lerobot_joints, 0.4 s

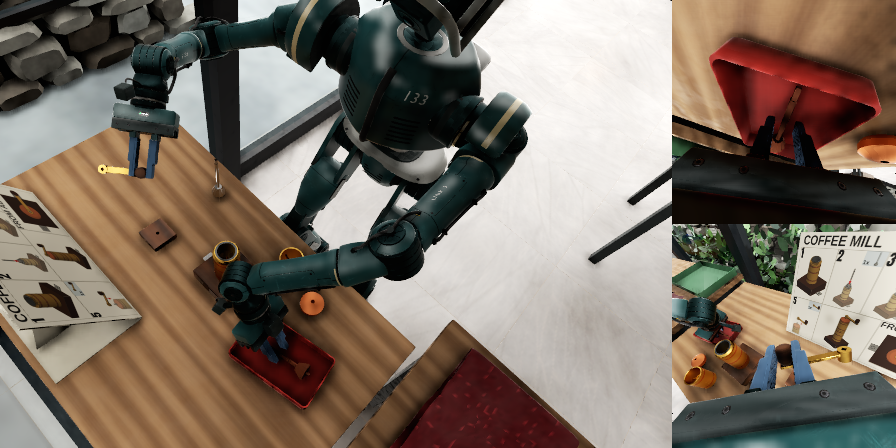R joints 19 56 -3 118 -106 64 -8, 506 -274 1002, 68 48 -56, 59 -81 1, 20. L joints 84 -1 -121 53 -99 90 -26, 546 126 785, 5 58 -82, -99 -8 -11, 26. Torso joints 361. Base. Camera 769 242 1754, -49 -19 -85, -60 78 17
{"right_j1.pos": 18.5, "right_j2.pos": 56.0, "right_j3.pos": -3.1, "right_j4.pos": 118.1, "right_j5.pos": -106.4, "right_j6.pos": 63.6, "right_j7.pos": -7.6, "right_grip.pos": 18, "left_j1.pos": 83.6, "left_j2.pos": -1.4, "left_j3.pos": -120.8, "left_j4.pos": 52.5, "left_j5.pos": -98.6, "left_j6.pos": 89.6, "left_j7.pos": -25.6, "left_grip.pos": 24, "t1.pos": 360.8, "forward.pos": 0.0, "left.pos": 0.0, "turn_left.pos": 0.0}

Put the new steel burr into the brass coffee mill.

{"right_j1.pos": 18.5, "right_j2.pos": 56.0, "right_j3.pos": -3.0, "right_j4.pos": 118.1, "right_j5.pos": -106.4, "right_j6.pos": 63.6, "right_j7.pos": -7.5, "right_grip.pos": 0, "left_j1.pos": 86.7, "left_j2.pos": -1.0, "left_j3.pos": -119.4, "left_j4.pos": 55.4, "left_j5.pos": -97.2, "left_j6.pos": 92.0, "left_j7.pos": -24.9, "left_grip.pos": 24, "t1.pos": 360.9, "forward.pos": 0.0, "left.pos": 0.0, "turn_left.pos": 0.0}
